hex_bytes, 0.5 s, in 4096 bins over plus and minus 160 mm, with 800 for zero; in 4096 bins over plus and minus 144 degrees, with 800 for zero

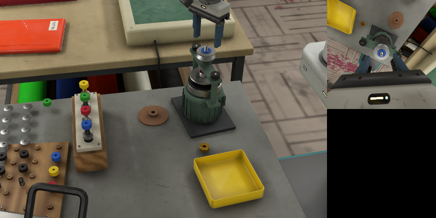R 122 732 1201, 0 100 -1, -70 0 71, 68. Base. Camera 1020, 0 64 77, 100 0 0

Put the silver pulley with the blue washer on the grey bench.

80080294180080080062B800800800
